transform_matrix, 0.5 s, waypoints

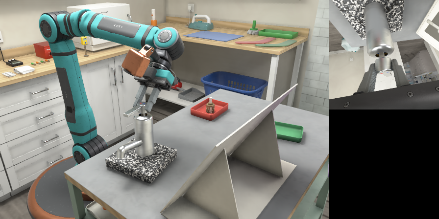R 512 -214 195, -7 -72 -69, 100 -9 0, 33. Camera 933 -883 551, -42 80 -43, 89 45 -3
matrix: 0.062 0.996 -0.067 0.512 0.692 -0.092 -0.716 -0.214 -0.719 -0.002 -0.695 0.195; gripper: 0.033

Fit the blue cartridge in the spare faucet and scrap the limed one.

matrix: 0.062 0.996 -0.067 0.511 0.691 -0.091 -0.717 -0.214 -0.720 -0.002 -0.694 0.178; gripper: 0.000
